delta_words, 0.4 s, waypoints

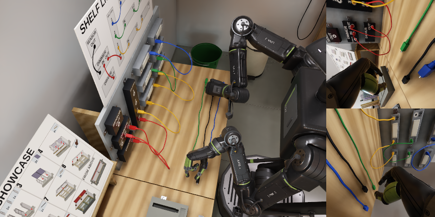R 202 999 854, 14 69 71, -97 -6 25, 10, tips 15 29 124, 15 65 125, 6 44 74, -10 41 66, -22 39 59. L 67 991 401, -26 66 -70, 95 6 -29, 10, tips 15 -29 125, 15 -64 126, 6 -43 75, -10 -40 66, -22 -39 60. Base. Camera 1066, -4 80 60, 100 5 0

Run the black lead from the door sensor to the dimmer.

R right 7 down 29 away 6 tipnear 2 cw 1 tipright 3 open 1t500500500i500500500m500500500r500500500l500500500 L right 33 down 39 away 15 tipaway 2 ccw 3 tipright 4 open 1t500500500i500500500m500500500r500500500l500500500 B500500500
